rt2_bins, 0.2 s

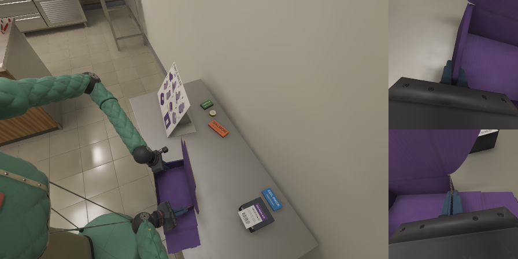R 591 -124 863, 88 1 -48, 1 -100 0, 2. L 588 135 835, 45 -8 -89, -17 -98 0, 9. Base. Camera 528 -328 1814, 25 53 -81, 91 -41 2

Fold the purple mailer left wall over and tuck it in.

0 128 128 128 128 128 128 255 128 127 122 128 128 129 245 128 128 128
